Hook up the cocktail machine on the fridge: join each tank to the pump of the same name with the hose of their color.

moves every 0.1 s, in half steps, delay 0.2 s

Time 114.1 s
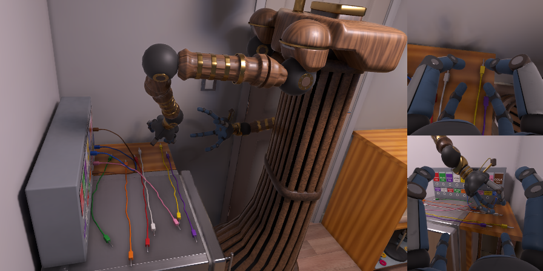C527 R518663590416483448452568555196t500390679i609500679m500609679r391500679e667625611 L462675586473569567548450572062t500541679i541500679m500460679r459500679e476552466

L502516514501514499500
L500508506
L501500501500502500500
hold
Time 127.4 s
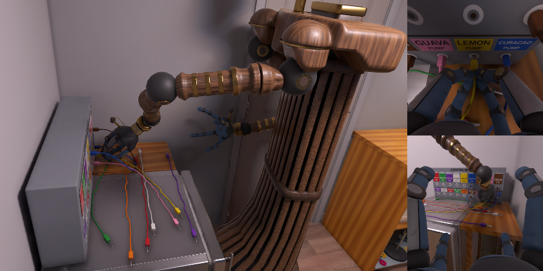C527 R518663591416483448452568555196t500390679i609500679m500609679r391500679e667625611 L403688550427565479437446555007t500512678i510494677m499485679r484500679e475579484

L464500482
Li501508501
hold
hold
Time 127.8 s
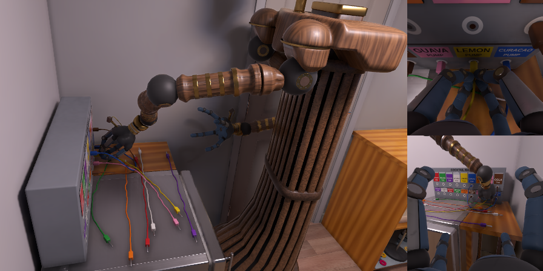C527 R518663591416483448452568555196t500390679i609500679m500609679r391500679e667625611 L399687549427565479437446555006t500510676i509492675m497484680r485499677e476580483

L503504494t500503502i503504502m503504497r499501500
L523504501t500509502i509504503m503498498r495501501
L528502504t500513501i514504502m503491499r490500501
L530496505500498500500t500513500i514504501m501488500r490500501
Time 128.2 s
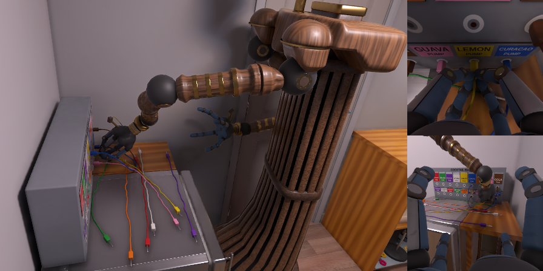C527 R518663590416483448452568555196t500390679i609500679m500609679r391500679e666625611 L401687549426564479437446555008t500512678i512495677m498485679r484500677e476580483

L532484505500494500500t500508501m500491501
L538474505500488500500i505502501
L552466500500480500500
L568460493500474500500
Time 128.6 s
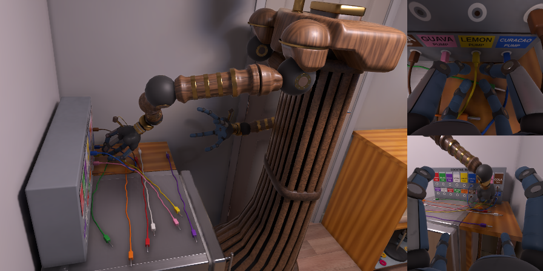C527 R518663590416483448452568555196t500390679i609500679m500609679r391500679e666625611 L407686550427565477435446553032t500526679i526499678m500474679r474500678e475580483

L581458481499470499500e497488506
L589460466500466497500
L588464453500464497500
L585470441499464499500
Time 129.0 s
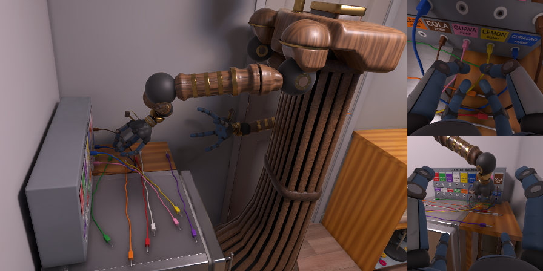C527 R518663591416483448452568555196t500390679i609500679m500609679r391500679e667625611 L423677547434565464426446539033t500527679i527500679m500474679r474500679e475578483

L582476436499464499500e505510473
L578482431499464499500e499482482
L575484428499464499500e492446494
L574486424500462497500e492434500
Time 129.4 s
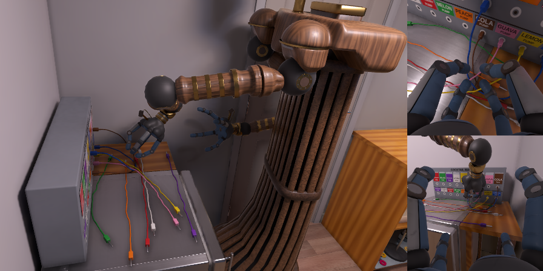C527 R518663590416483448452568555196t500390679i609500679m500609679r391500679e667625611 L442671534446567449417447518033t500527679i527500679m500474679r473500679e476579477

L571488421500462497500e495434491
L569492418500462497500t500503500i502500500m500497500r497500500e501460475
L569496415500464497500t500508500i508500500m500492500r492500500e504468466
L566498413500464497500t500513500i513500500m500487500r487500500e507474455
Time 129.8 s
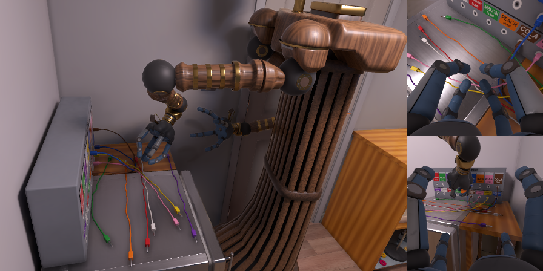C527 R518663591416483448452568555196t500390679i609500679m500609679r391500679e667625611 L458669517461567437416447495033t500527679i527500679m500474679r473500679e474566475

L563500413500462497500t500511500i512500500m500488500r489500500e513494435
L562504411500462497500e519508421
L560508410500464497500e523510420
L560512410501464499500m500499500
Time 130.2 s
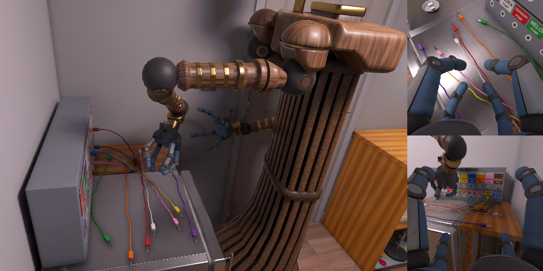C527 R518663590416483448452568555196t500390679i609500679m500609679r391500679e667625611 L472668498480568430419448472059t500540679i539500679m500461679r461500678e476562464

L557516412501464499500
L553522414501466499500
L547530422500468500500
L540534435500472500500e531516446
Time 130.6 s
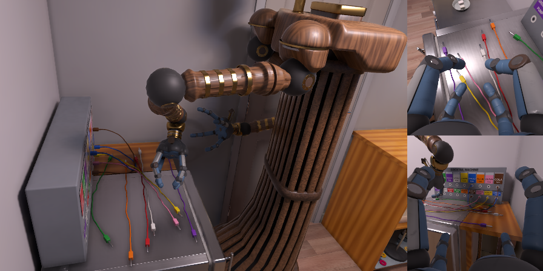C527 R518663590416483448452568555196t500390679i609500679m500609679r391500679e667625611 L484671480497569428428449453062t500541679i541500679m500459679r460500679e483564445

L527532455500480500500e522516465
L513526473500486500500
L504514490
hold
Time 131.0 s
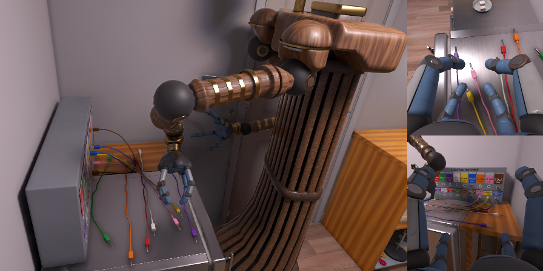C527 R518663590416483448452568555196t500390679i609500679m500609679r391500679e667625611 L493678465512570429439449439062t500541679i541500679m500459679r460500679e490568432

hold
hold
L503500497501494499500t500496500i497500500m500503500r502500500
L504504493503488500500t500494500i495500500m500505500r504500500
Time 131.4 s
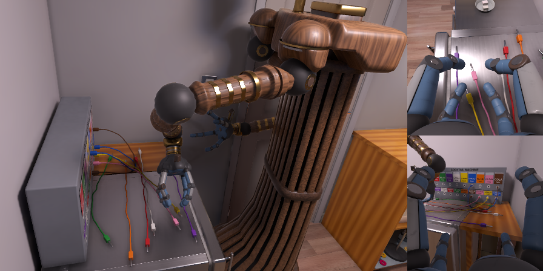C527 R518663590416483448452568555196t500390679i609500679m500609679r391500679e667625611 L493680464514570430441449437062t500541679i541500679m500459679r460500679e491569430

L506508486506480503500t500494500i495500500
L508510482506474503500t500494500i495500500m500505500r504500500
L506512480508470503500i495500500m500505500r504500500
L506516483510466504500i496500500r504500500
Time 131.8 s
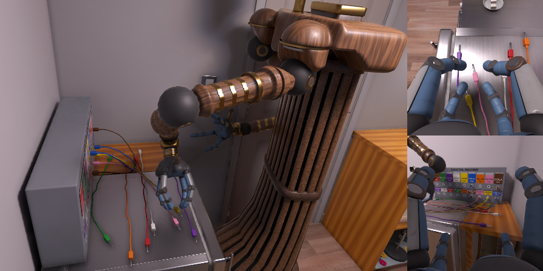C527 R518663590416483448452568555196t500390679i609500679m500609679r391500679e667625611 L494682462520571433447450431053t500535679i537500679m500463679r463500679e493570427

L506520486508466503500t500497499i497500499m500503499r502500499
L504524490507470504500t500500499i499500500m500501500r502500500
L503530494504482504500e515514486
L503534497501492501500t500501500
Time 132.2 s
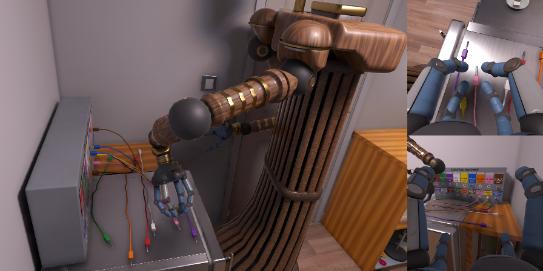C527 R518663590416483448452568555196t500390679i609500679m500609679r391500679e667625611 L496686459535576446470455416043t500530679i532500679m500468678r467500678e501574417

L503528503
L501520501t500499501i497500500m500503500r502500500
L500514503t500493500i492500500m500508500r507500500
L500512503t500489500i488500500m498511500r511500500
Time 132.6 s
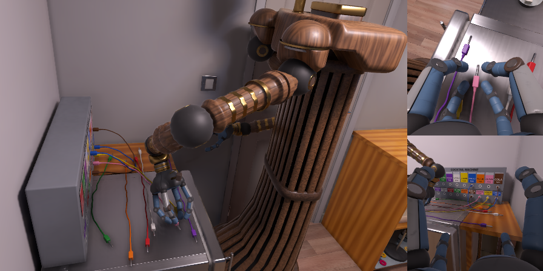C527 R518663590416483448452568555196t500390679i609500679m500609679r391500679e667625611 L496693458538577449476456414044t500531678i532500679m500468679r468500679e503578416

L498508504t500488500i487500500m497510501r512500500
L498506504t500494500i498500499m497500500r506500500
L500504506t500499498i496500497m498503498r504500497
L501502504t500498497i493500495m497506496r507499495
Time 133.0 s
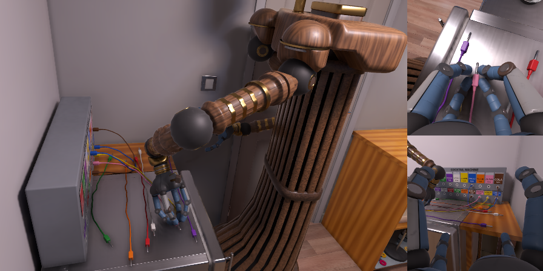C527 R518663590416483448452568555196t500390679i609500679m500609679r391500679e667625611 L496695458538578450475456414019t500519679i520500680m502481679r478501679e503580417

Lt500497496i491500495m497506496r508498494
Lt500497498
L500492503m496504498r507497496
L498484504
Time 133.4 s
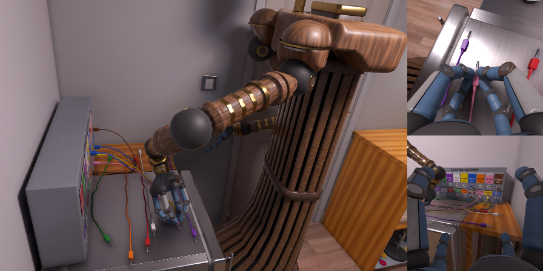C527 R518663590416483448452568555196t500390679i609500679m500609679r391500679e667625611 L495696459538578450475456414012t500516675i514500674m504485675r480503677e502580417

L498472507
L497464508i499500500
L497458508
L497456508
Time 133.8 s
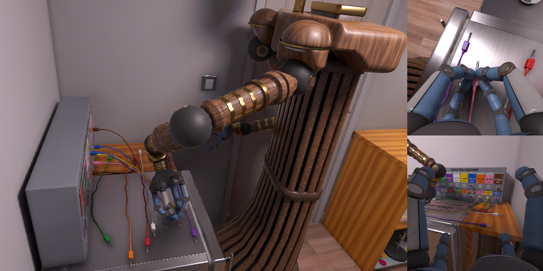C527 R518663590416483448452568555196t500390679i609500679m500609679r391500679e667625611 L495692460538578449476456414012t500516675i512500674m504484676r480503676e502579417

L496464507
L498476504
L500488503
hold
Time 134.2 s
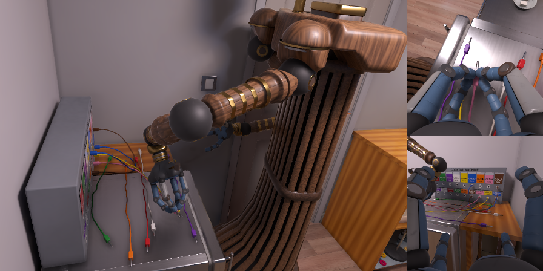C527 R518663590416483448452568555196t500390679i609500679m500609679r391500679e667625611 L494684461538578449476456414012t500516675i512501674m504484676r480503676e502574416

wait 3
L503498503
hold
L503498503
hold
hold
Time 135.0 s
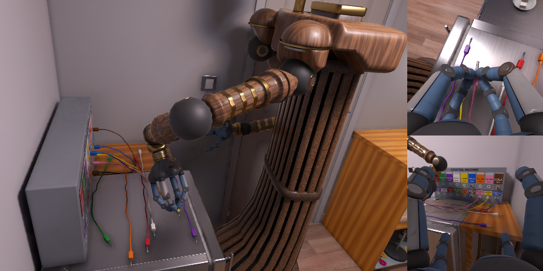C527 R518663590416483448452568555196t500390679i609500679m500609679r391500679e667625611 L494683462538577449475455414012t500516675i512501674m504484676r480503676e502573416

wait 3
L494492511500506500500e488490511
L484484524500512500500e477486525
L471478542500520500500e465488542
L460478557500528500500e453488561
L452478568497534500500e447492575
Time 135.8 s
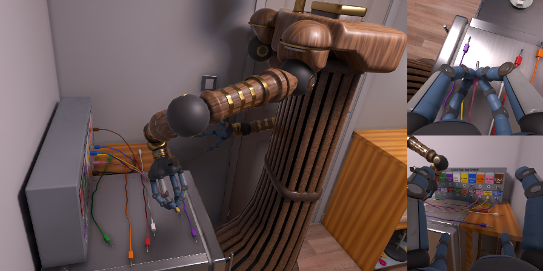C527 R518663590416483448452568556196t500390679i609500679m500609679r391500679e667625611 L492682463536577448473456415012t500516675i512501674m504484676r480503676e499571419

L447478572497536500500e448490579
L447480575499538501500
L446480574499538501500
L447482572499538499500
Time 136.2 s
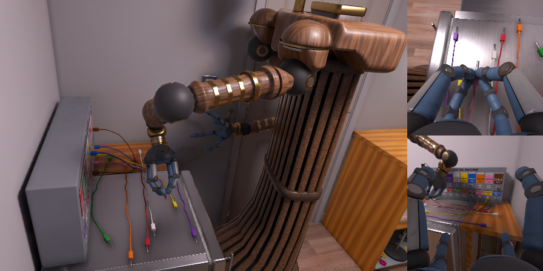C527 R518663590416483448452568555196t500390679i609500679m500609679r391500679e667625611 L482677476524577441454455423012t500516675i512501674m504485676r480503676e488569434

L444482572500538500500
L444482572499536501500e471478574
L446482571499536501500
L446482571499538501500
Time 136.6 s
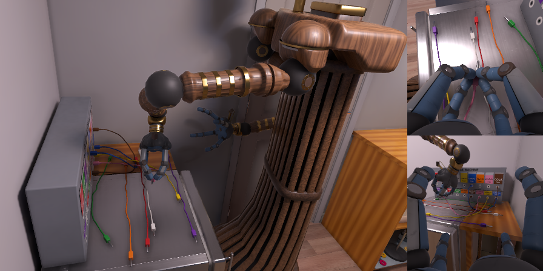C527 R518663590416483448452568555196t500390679i609500679m500609679r391500679e667625611 L469673492507576435434455440012t500516675i512501674m504485676r480503676e480567451

L444482569499538501500
L444482569500538500500e487478559
L444482569501538501500e490476554
L443482568500538503500e490478551
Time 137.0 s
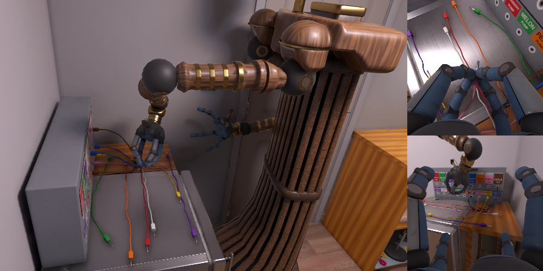C527 R518663590416483448452568555196t500390679i609500679m500609679r391500679e667625611 L454669510486575435418454465012t500516675i512501674m504485676r480503676e476563467

L443484565500538503500e493484545
L442482566500538503500e496480542
L440482565500538503500e498480535
L440482562500538503500e499480531
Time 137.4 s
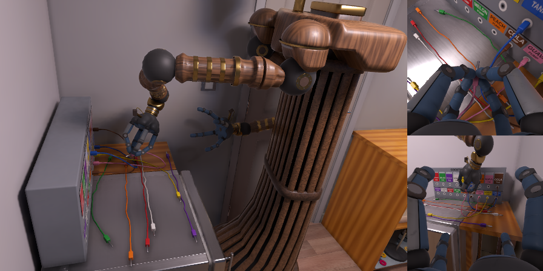C527 R518663590416483448452568555196t500390679i609500679m500609679r391500679e667624611 L442666524470575441412454487012t500516675i512501674m504485676r480503676e474558479

L436482558501538501500
L434484555501538501500
L429484548500538503500
L430488534500536503500
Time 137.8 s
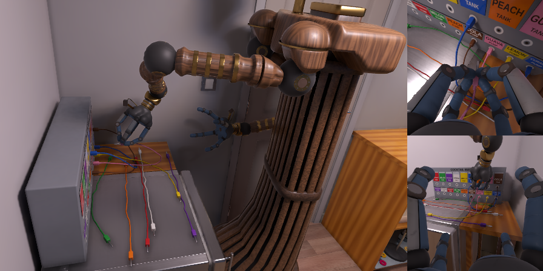C527 R518663591416483448452568555196t500390679i609500679m500609679r391500679e667625611 L425662541452574453413454516012t500516675i512501674m504485676r480503676e473554487

L434490518501530501500e500488492
L448494503501522501500e500488489
L466496493501516501500
L486500491
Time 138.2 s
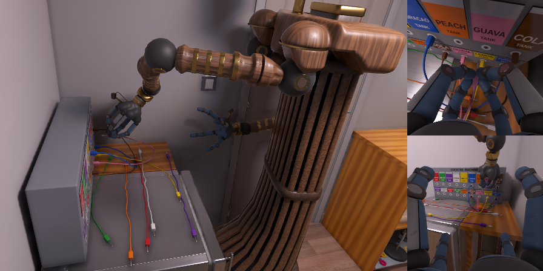C527 R518663591416483448452568555196t500390679i609500679m500609679r391500679e667625611 L411659550442573465420453537012t500516675i512501674m504485676r480503676e473552489

L497498494
L503498497501502501500
hold
hold
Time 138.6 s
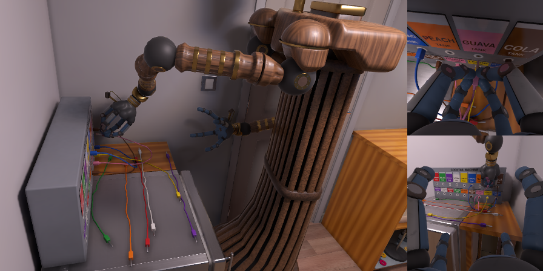C527 R518663590416483448452568555196t500390679i609500679m500609679r391500679e667625611 L404659550438573471423453544012t500516675i512501674m504485676r480503676e473551487

hold
hold
L502498496
L503498494
hold
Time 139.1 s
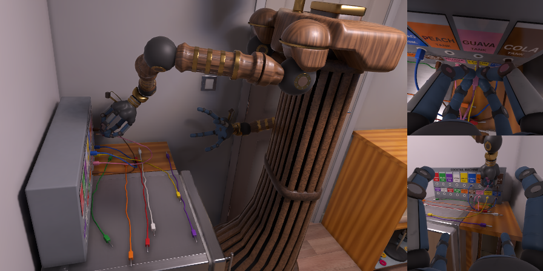C527 R518663590416483448452568555196t500390679i609500679m500609679r391500679e667625611 L404659550438573471424453545012t500516675i512501674m504485676r480503676e473551486

hold
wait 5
L493498498503496492500
L486496497505492482500
L482496495505494485500
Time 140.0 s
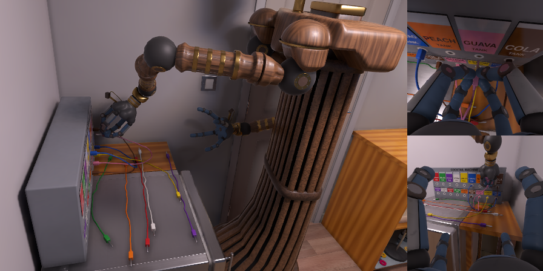C527 R518663590416483448452568555196t500390679i609500679m500609679r391500679e667625611 L404659549438573471424453545012t500516675i512501674m504485676r480503676e473550486

L483500494
L489504494
L493508496498500504500
L493508496497500511500
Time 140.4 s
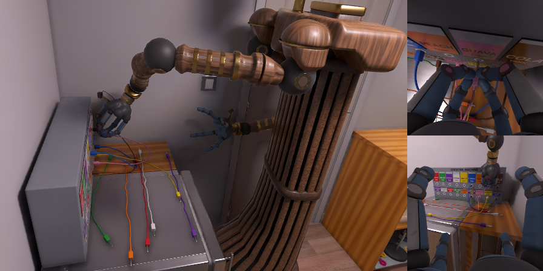C527 R518663590416483448452568555196t500390679i609500679m500609679r391500679e667625611 L400659548446579471418459540012t500516675i512501674m504485676r480503676e473552485

L490504496495500515500
L493502496495500513500
L496500498498500510500
L499498499
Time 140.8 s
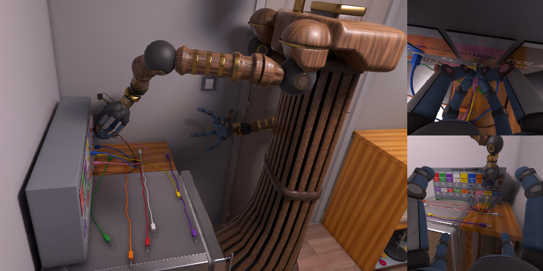C527 R518663590416483448452568555196t500390679i609500679m500609679r391500679e667625611 L398661548441575469421455541012t500516675i512501674m504484676r480502677e473554487

L499498496500500503500r507498497
hold
L500498497
hold
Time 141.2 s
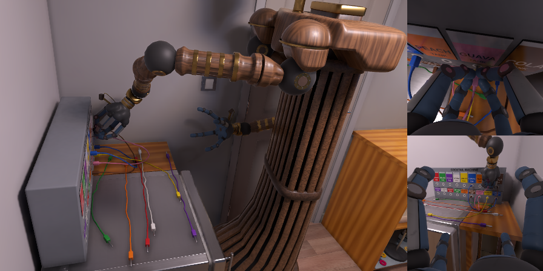C527 R518663590416483448452568555196t500390679i609500679m500609679r391500679e667625611 L397661548438572469423452542012t500516675i512501674m504484676r480502677e473554488

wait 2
L499500496t500496498i493499496m496511494r514498493
L496502496t500489493i484499489m496520487r523498486
L494502494t500488493i483499488m496522485r525498484
L492500494t500493495i487500491m496518488r521497487
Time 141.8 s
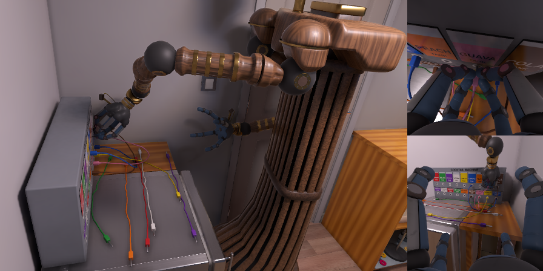C527 R518663590416483448452568555196t500390679i609500679m500609679r391500679e667625611 L397661548438572469423452542011t500515675i511501673m504484676r480502677e473555488

L489500494t500501500i496500497m496510494r512497493
L487500493t500495497i488501492m496518489r520496488
Lt500492495i484500490m495521486r523497486
L493500496i484500490
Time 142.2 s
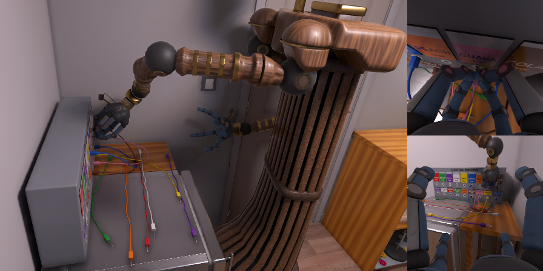C527 R518663590416483448452568555196t500390679i609500679m500609679r391500679e667625611 L397661547438572468423452542007t500512673i510500672m505485675r482503675e473555488

Le500498506
hold
hold
L496500496t500494496i488500492m496516490r517497490
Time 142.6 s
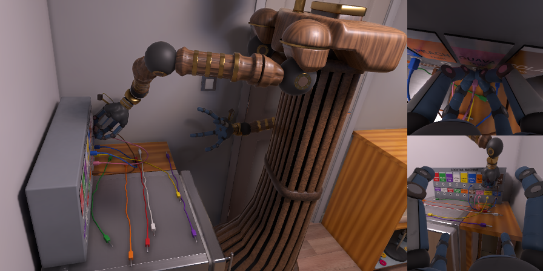C527 R518663590416483448452568555196t500390679i609500679m500609679r391500679e667625611 L396661547438572469423452542006t500511672i510500672m505486675r483504675e473555488

L496498496t500498499i496500498m499506497r506499497
L499498496t500501500i501500500m500499500r499500500
L503498497499502501500
L520504503498510507500t500501500i501500500r499500500
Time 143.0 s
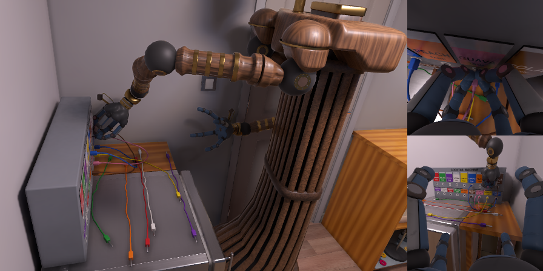C527 R518663590416483448452568555196t500390679i609500679m500609679r391500679e667625611 L396661547438572469423452542007t500511673i510500672m505485675r482503675e473554488

L541510508498518513500t500508505i508500506m494494503r494496503
L555512511498520513500t500505505i509500506
L555512511497520511500t500506503i506500503m495497502r498497501e500508483
L535506508498514507500e501518480
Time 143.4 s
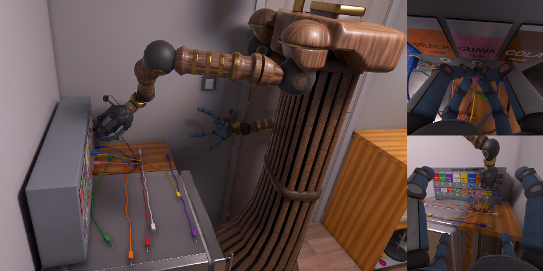C527 R518663590416483448452568555196t500390679i609500679m500609679r391500679e667625611 L401662548431567474430448549018t500518677i516500676m502481677r478502677e473553487

L514502503t500500499i499500500m500503500r503500500e501522480
L503500500t500499500i498500500
Lt500497501i497500501m500503501r502500501
Li497500501m500503501r503500501
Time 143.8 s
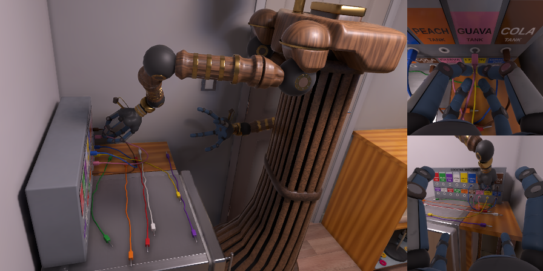C527 R518663590416483448452568555196t500390679i609500679m500609679r391500679e667625611 L407664551426564479437446555021t500521678i519500678m500480678r478500678e473557483

Lt500497501i496500501m500504501r504500501
Lt500496500m500504500r505500500
Lt500499500i498500499m500502499r502500499
Lt500498499i496500498m500504498r504500498
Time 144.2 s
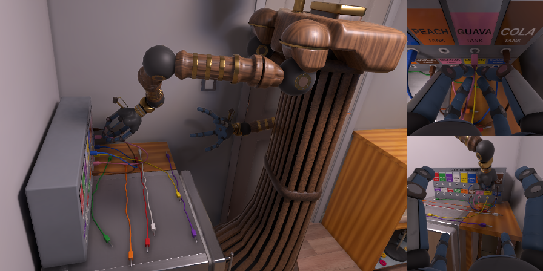C527 R518663590416483448452568555196t500390679i609500679m500609679r391500679e667625611 L406664550426564479437446555014t500517679i516500679m500484679r481500679e473557483

L503496497t500499500i499500500m500501500r502500500
Lt500498499i497500498m500503498r502500499
L497498497i497500499m500503499
L487498495r502500499
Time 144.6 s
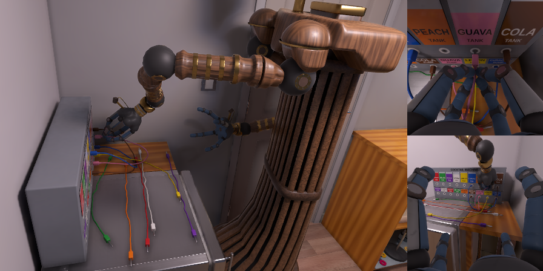C527 R518663590416483448452568555196t500390679i609500679m500609679r391500679e667625611 L406663550426564479437446555010t500515678i514500679m500486679r485500678e473557483

L482498492
L479498492
L478498491
L472498488
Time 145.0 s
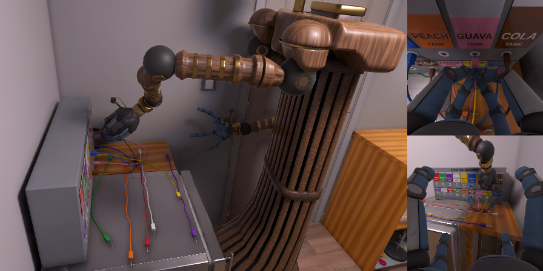C527 R518663590416483448452568555196t500390679i609500679m500609679r391500679e667625611 L404663550427565479437446555006t500512676i512499678m499487678r486500678e473557482

L468498486
L464498485
L471500487
hold
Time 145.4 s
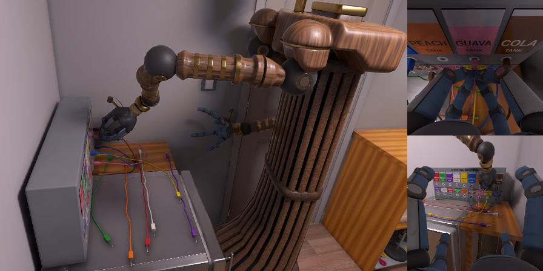C527 R518663591416483448452568555196t500390679i609500679m500609679r391500679e667625611 L401663549427565479436446555003t500509674i511495677m499486679r486499678e474557482

L478500488
hold
hold
L500502494t500507504i502504501m501502498r500501500
L520502501t500512505i508504502m501497499r495501500
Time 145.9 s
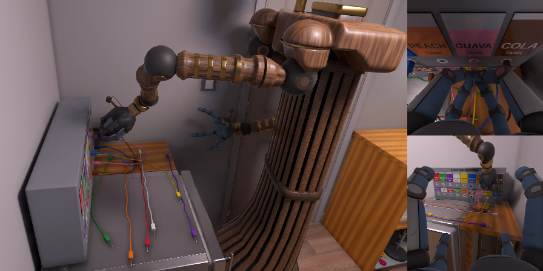C527 R518663591416483448452568555196t500390679i609500679m500609679r391500679e667625611 L400663549427565479436446555003t500508674i510494676m499485679r486499678e474557482

L527502505t500516504i514504502m502490500r490501501
L531496506t500513502i514502501m501488500r488500501
L534484507500496500500m500491501e500488508
L538476502500490500500e500482514
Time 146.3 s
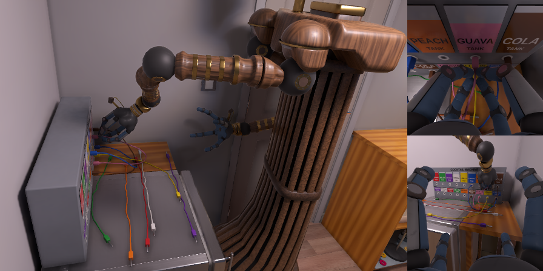C527 R517663590416483448452568555196t500390679i609500679m500609679r391500679e666625611 L402664549427564479436446555017t500519678i517498678m500482678r482500678e473557481

L553472489500482500500e500488506
L566474471500476500500m500499500e500494497
L569484445499472499500e502494482
L567494425500468497500e504498469
